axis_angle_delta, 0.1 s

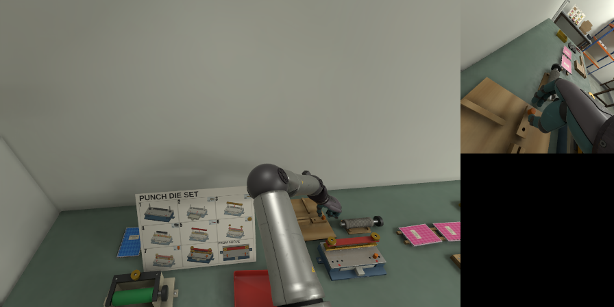R 584 -327 52, 0 -1 -100, 1 -100 1, 23, tips 15 27 124, 23 66 126, 7 66 126, -10 40 66, -21 39 60. Base. Camera 30 144 846, 79 -8 -61, -10 -100 0

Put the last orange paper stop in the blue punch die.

position: -0.1 0.0 -1.4; gripper: 1.3; thumb: 0.0 0.4 0.0; index: 0.0 -0.7 0.0; middle: 0.0 -0.6 0.0; little: -0.1 0.0 0.0
base: 0.0 0.0 0.0
